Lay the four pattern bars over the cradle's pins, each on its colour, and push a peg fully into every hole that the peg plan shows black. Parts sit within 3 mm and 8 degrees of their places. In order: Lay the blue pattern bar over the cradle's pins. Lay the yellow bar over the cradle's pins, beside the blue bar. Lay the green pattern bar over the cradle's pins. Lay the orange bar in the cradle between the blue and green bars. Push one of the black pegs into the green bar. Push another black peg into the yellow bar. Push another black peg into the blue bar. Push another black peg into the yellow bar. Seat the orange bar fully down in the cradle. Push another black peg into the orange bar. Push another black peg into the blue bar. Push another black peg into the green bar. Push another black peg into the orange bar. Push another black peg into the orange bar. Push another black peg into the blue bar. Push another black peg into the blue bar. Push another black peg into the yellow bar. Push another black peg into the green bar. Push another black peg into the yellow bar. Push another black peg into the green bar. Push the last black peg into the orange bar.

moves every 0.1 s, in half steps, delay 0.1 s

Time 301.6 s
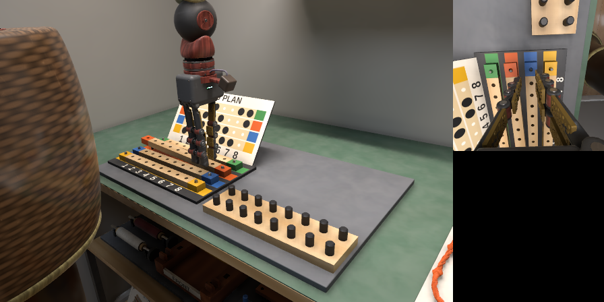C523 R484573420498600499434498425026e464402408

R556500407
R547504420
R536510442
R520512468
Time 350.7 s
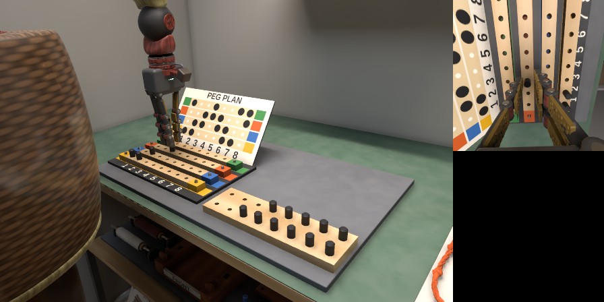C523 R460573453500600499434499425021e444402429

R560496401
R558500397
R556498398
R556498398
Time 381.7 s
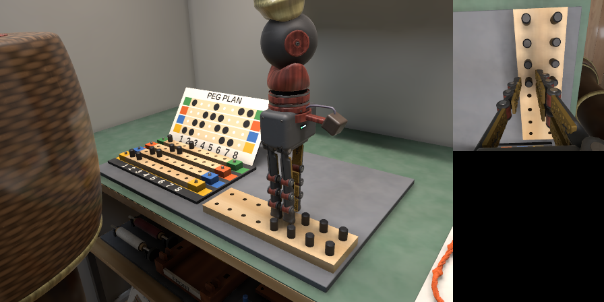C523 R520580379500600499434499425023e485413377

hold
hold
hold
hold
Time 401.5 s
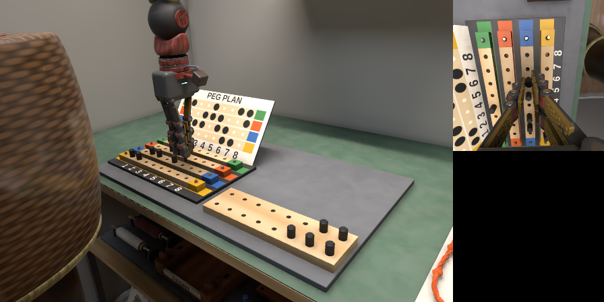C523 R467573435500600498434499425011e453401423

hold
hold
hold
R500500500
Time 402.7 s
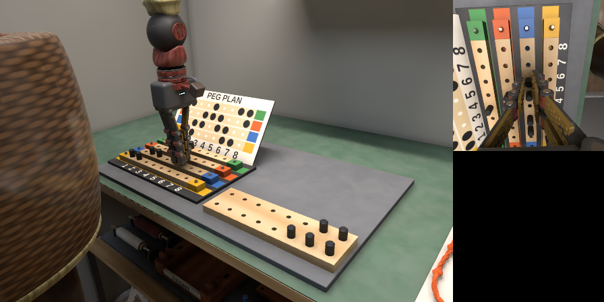C523 R466579436500600499434499425012e455406426

R496516497
hold
hold
R496508497
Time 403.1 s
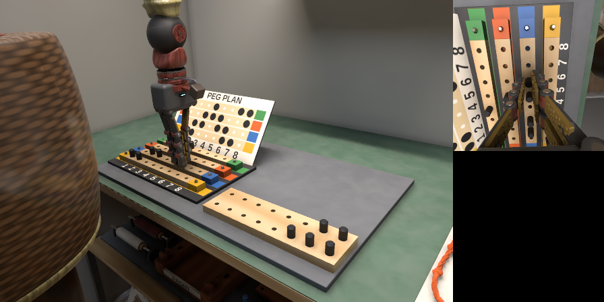C523 R466579436500600499434499425011e455407426

R496502497500500500510
R496500497500500500509
hold
hold
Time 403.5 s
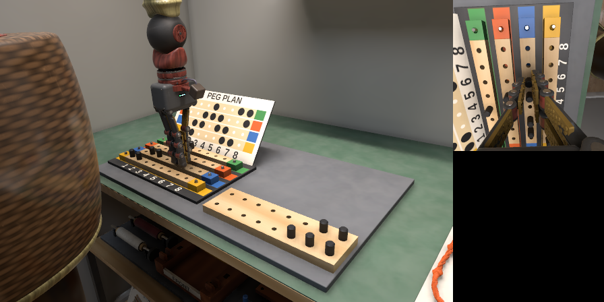C523 R466579436500600499434499425011e455406425

hold
hold
hold
hold
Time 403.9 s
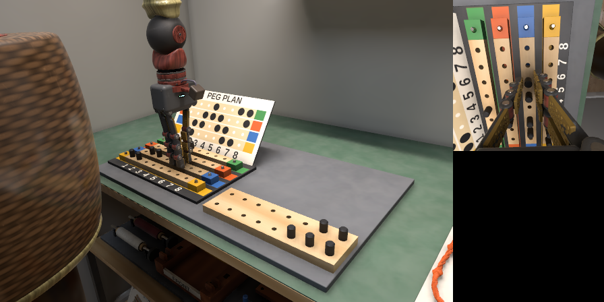C523 R466579436500600499434499425020e455407425

R501492497
R502474495
R507456487500500500506
R528456462
R549468433500500500500
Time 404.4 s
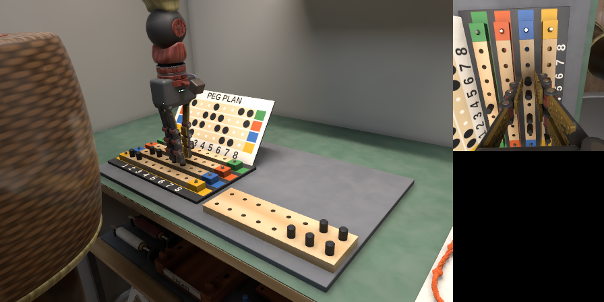C523 R467573435500600499434499425020e455400421

R563484412
R570494407
R571500404
R572498406e548508422
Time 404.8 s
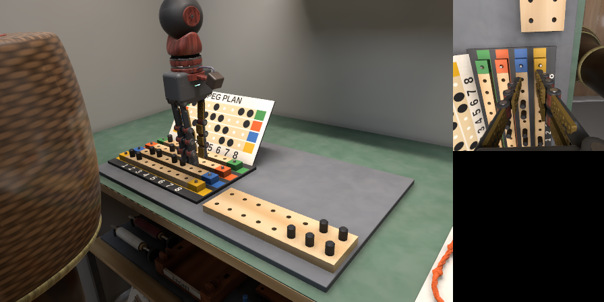C523 R480571417500600500434500425026e468398407

R572498406e540508419
R570496407e535508418
R569496405
R572496406
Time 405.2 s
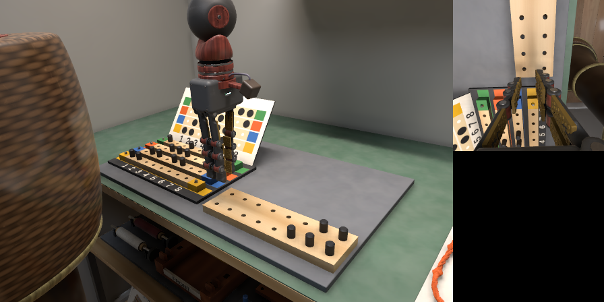C523 R495571398499600500434500425027e477399389

R572498406
R572498406
R569502405
R564504410
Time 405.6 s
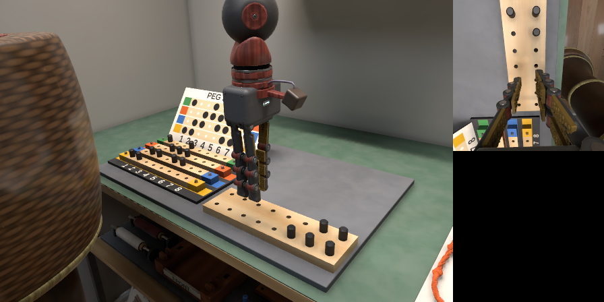C523 R510571378499600500434500425027e482402374

R548516431
R530524456
R513518480
hold
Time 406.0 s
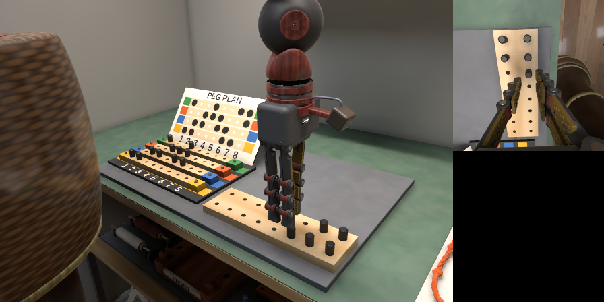C523 R519575365499600500434500425027e486407366

hold
hold
hold
R499498498
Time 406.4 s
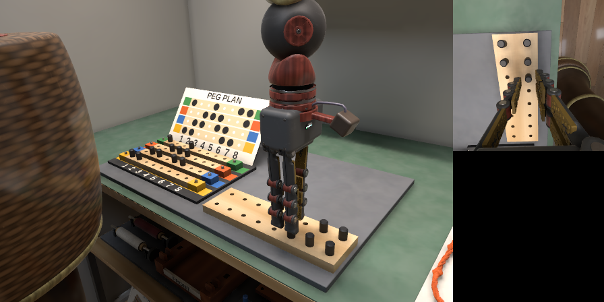C523 R519575365500600499434499425027e486407366

R499504498
R500516500
R498524501
R498520501
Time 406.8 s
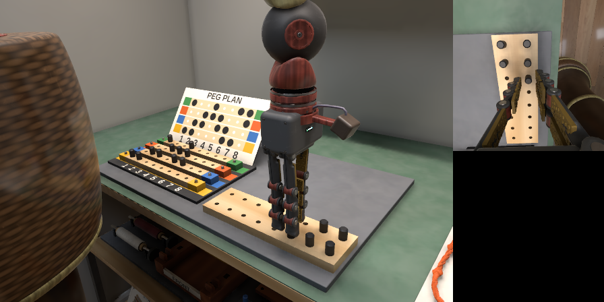C523 R519578365500600499434499425027e487410366

R497510499
hold
hold
R497496499
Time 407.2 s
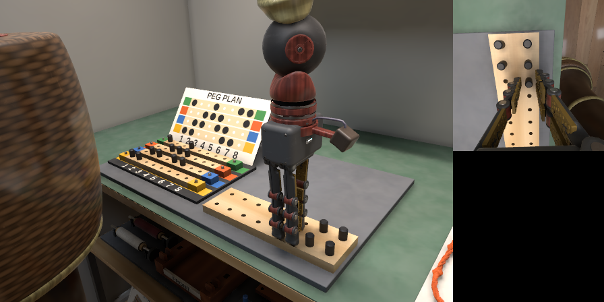C523 R519580365500600499434499425026e488411366

R497498499500500500474
hold
hold
hold
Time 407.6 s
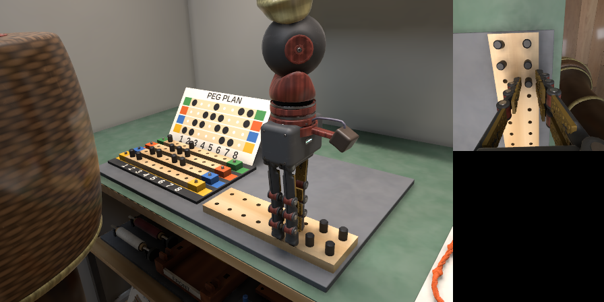C523 R519581365500600499434499425026e488411366

hold
hold
hold
hold
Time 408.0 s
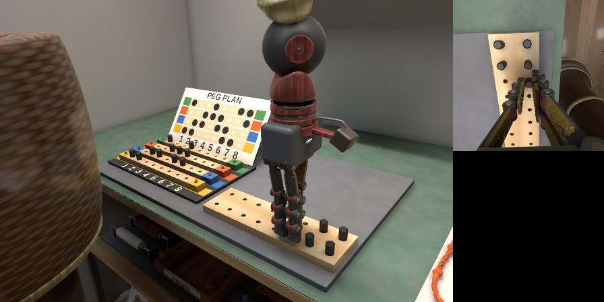C523 R519581365500600499434499425012e488411366

hold
hold
R497482499
R497458499
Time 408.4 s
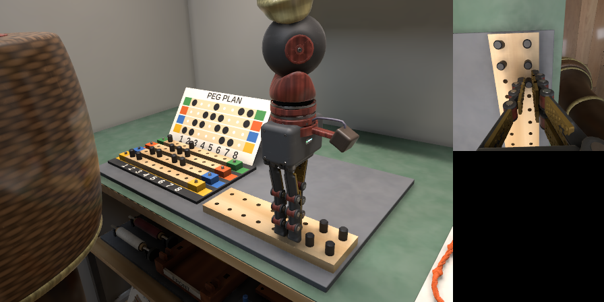C523 R519580365500600499434499425012e488411366

R485446514
R461452538
R437470561
R424486576
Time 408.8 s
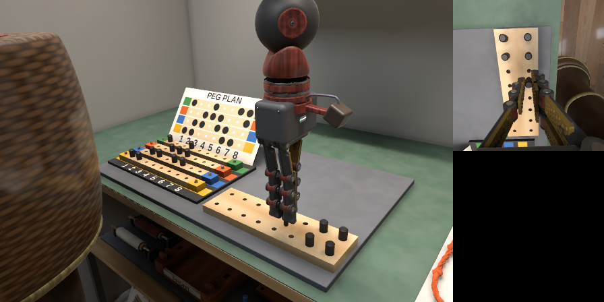C523 R514571370500600499434499425012e482401372

R416496582
R417498584
R416498582
R414498583
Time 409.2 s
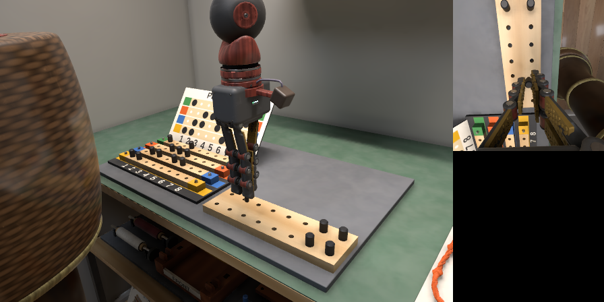C523 R498571388500600499434499425012e476399386

R414498583
R415496585
R414498583
R412498584
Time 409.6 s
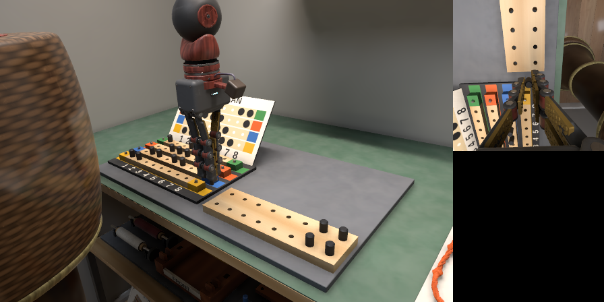C523 R481570406500600499434499425012e464398401

R412500584
R414502583
R426510571
R445518552
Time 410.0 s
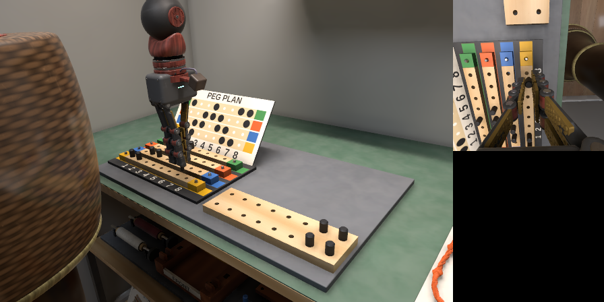C523 R465571423500600498434499425012e450399414

R468520530
hold
R497502499
hold
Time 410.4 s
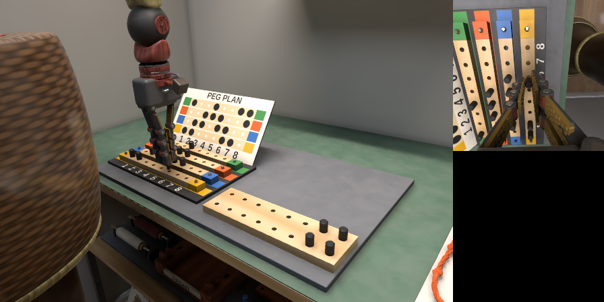C523 R459574429500600499434499425012e448401418

hold
R499500498
R500504500
R499506498
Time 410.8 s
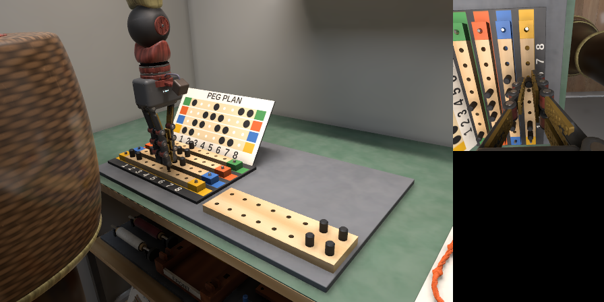C523 R459575429500600499434499425012e449402419

R499506498
R499510498
R499516498
R499524498
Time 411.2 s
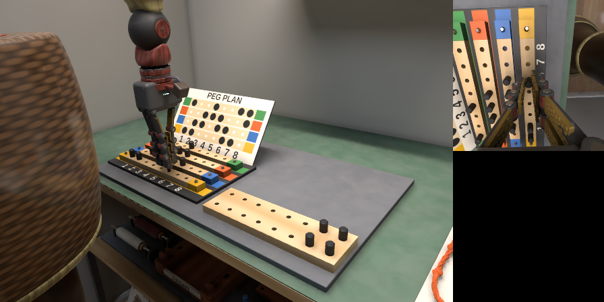C523 R459577429500600499434499425012e449404419

R499526498
R497520499
hold
hold
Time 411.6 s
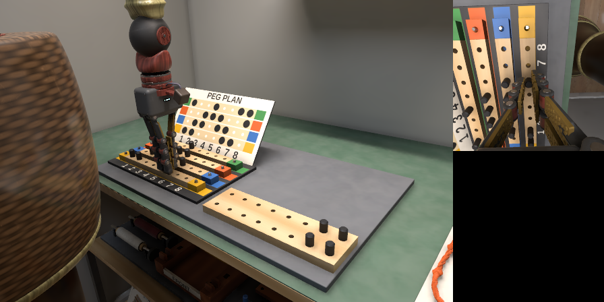C523 R459579429500600499434499425011e449406419

R499508498
R498502496500500500510
R498500496500500500509
hold
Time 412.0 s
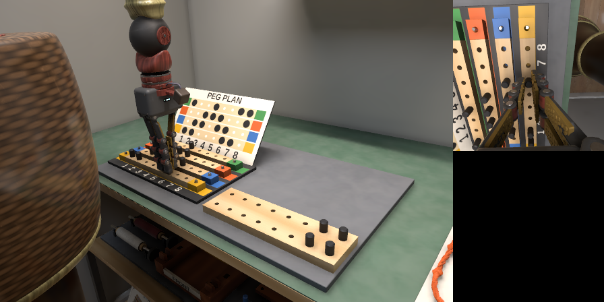C523 R459579429500600499434499425011e449406419

hold
hold
hold
R500492500
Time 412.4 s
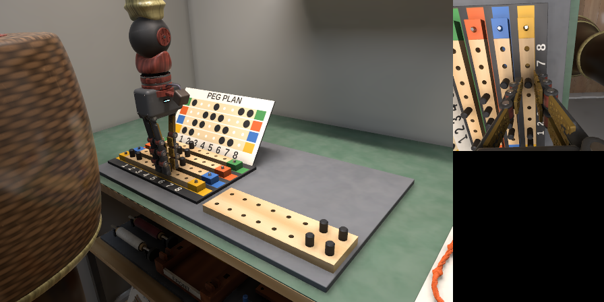C523 R459579428500600499434499425021e449407419

R503476496
R511462490500500500506
R532464470
R558478451
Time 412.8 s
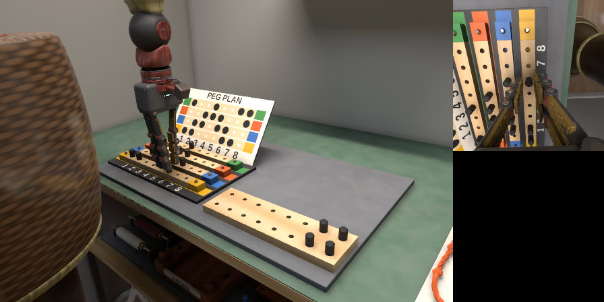C523 R461574427500600499434499425021e451401416

R577490435
R586496430500500500500e563502444
R588498429
R586496430
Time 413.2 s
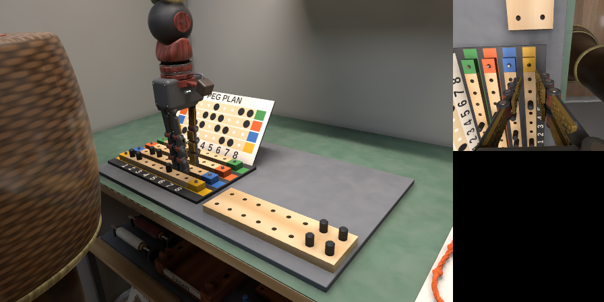C523 R476573414500600500434500425027e466400406

R586496430
R586496430
R586496430
R585496428
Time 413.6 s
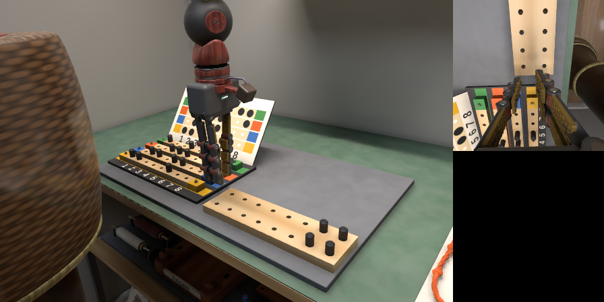C523 R494573400499600500434499425027e477401392

R588496429
R586496430
R586496430
R585496428
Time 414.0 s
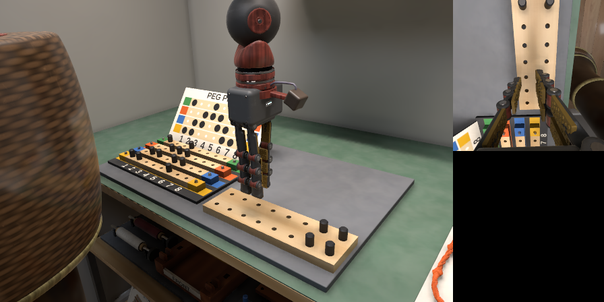C523 R512573385499600500434500425027e483404379

R583498429
R579500434
R562508449
R539514467
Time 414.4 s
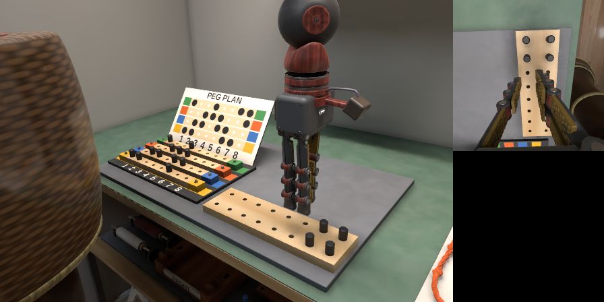C523 R529573371499600500434500425027e488409370

R516510483
hold
hold
hold
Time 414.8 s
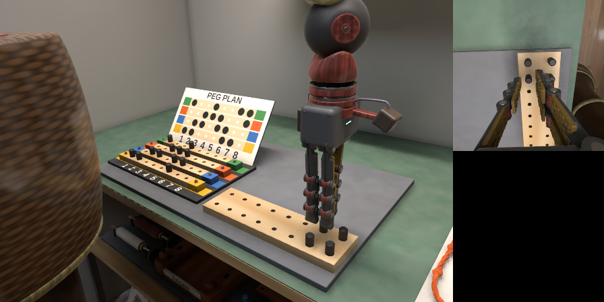C523 R533575368500600500434499425027e489411368

hold
hold
R497510499
R498522501
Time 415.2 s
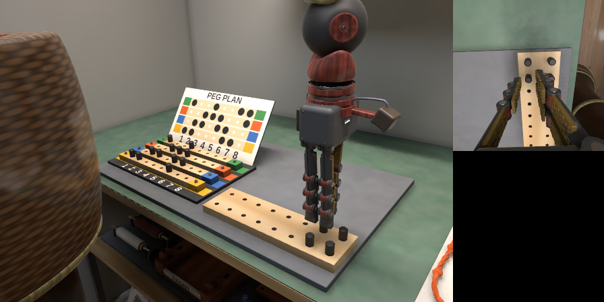C523 R533576368500600499434500425027e490411368

R496524500
R497516499
R497506499
hold
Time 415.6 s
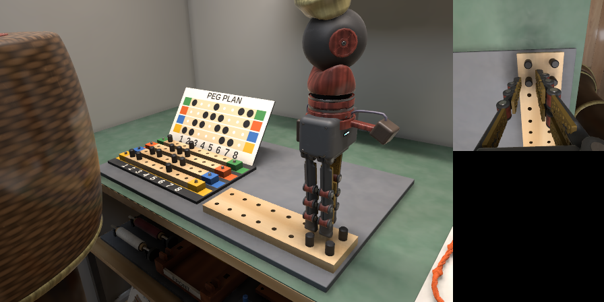C523 R533581368500600499434499425027e491415368

hold
R497496499500500500474
hold
hold
hold
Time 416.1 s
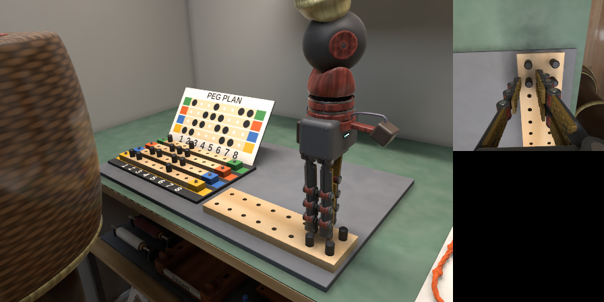C523 R533581368500600499434499425026e491415368

hold
hold
hold
hold
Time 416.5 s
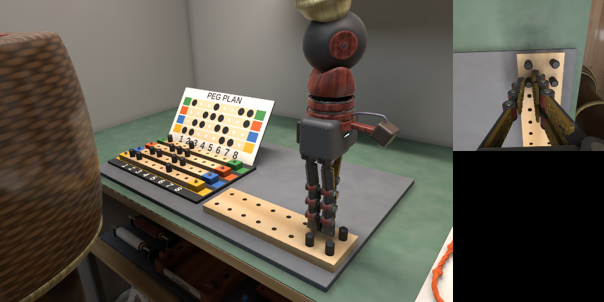C523 R533581368500600499434499425012e491415368

hold
hold
R497484499
R497462499
